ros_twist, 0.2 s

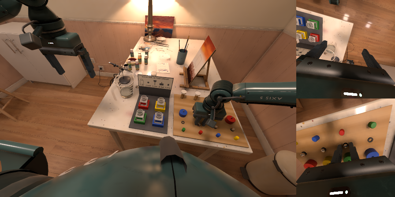R 408 -190 27, 0 -1 -100, 2 100 -1, 23. L 390 314 270, 0 0 -100, 0 100 0, 110. Base. Camera 107 13 493, 66 11 -74, 16 -99 0

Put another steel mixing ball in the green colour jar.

right_twist: {linear: {x: 0.001, y: 0.003, z: -0.011}, angular: {x: 0.00, y: 0.00, z: 0.00}}
right_gripper: {position: 0.023}
left_twist: {linear: {x: 0.000, y: 0.000, z: 0.000}, angular: {x: 0.00, y: 0.00, z: 0.00}}
left_gripper: {position: 0.110}
cmd_vel: {linear: {x: 0.000, y: 0.000}, angular: {z: 0.00}}
